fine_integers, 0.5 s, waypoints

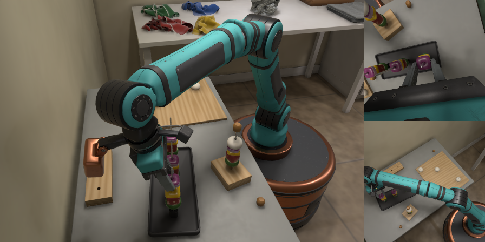R 469 725 153, -31 -5 -95, -14 99 0, 33. Camera 397 1142 660, 8 -78 -63, -100 -9 0
46859,72517,15261,2027,-28152,389,3333

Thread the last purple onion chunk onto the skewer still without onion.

46856,72484,12370,2023,-28187,374,2763
